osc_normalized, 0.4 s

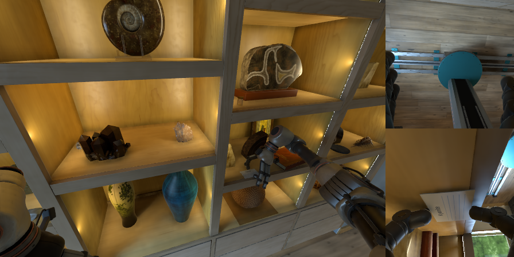R 645 -468 933, 1 54 -84, -100 2 0, 42, tips 0 -30 129, 23 85 142, 0 30 131, -23 84 142. L 384 213 1016, 5 -9 -99, 1 -100 9, 126, tips 0 76 145, 23 -74 147, 0 -74 147, -23 -74 147. Base. Camera 138 -25 1470, 87 -24 -43, -27 -96 0

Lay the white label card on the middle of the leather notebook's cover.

[-0.002, -0.042, 0.064, -0.015, 0.005, -0.072, 0.57, 0.000, 0.000, 0.000, 0.000, 0.000, 0.000, 0.000, 0.000, 0.000, 0.000, 0.000, 0.000, 0.000, 0.000, 0.000, 0.000, 0.000, 0.000, -1.00, 0.000, 0.000, 0.000, 0.000, 0.000, 0.000, 0.000, 0.000, 0.000, 0.000, 0.000, 0.000, 0.000, 0.000, 0.000]
